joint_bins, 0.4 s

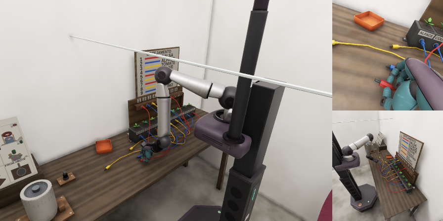R joints -28 78 17 108 36 -54 13, 414 270 30, 8 29 -95, 96 -27 0, 1, tips 18 35 105, 19 58 108, 7 45 63, -10 42 56, -22 41 51. Torso joints 830. Base. Camera -361 864 834, 64 -64 -43, -70 -72 3

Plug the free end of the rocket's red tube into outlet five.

143 100 142 178 163 103 163 0 128 128 128 128 128 128 128 128 128 128 128 128 128 128 128 128 128 128 128
